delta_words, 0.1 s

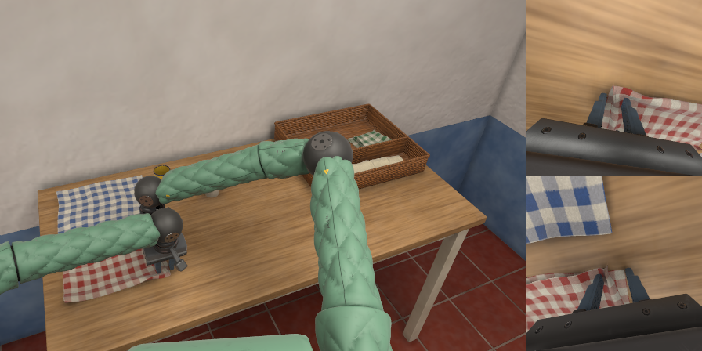R -292 1005 895, -5 100 -4, 91 6 41, 40. L -250 1004 809, -14 98 15, -90 -6 -42, 28. Base. Camera 1019, 2 63 78, 100 -4 0

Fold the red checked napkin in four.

R left 4 down 2 near 2 tipleft 1 close 10 L left 3 down 2 near 2 tipleft 1 close 6 B500500500
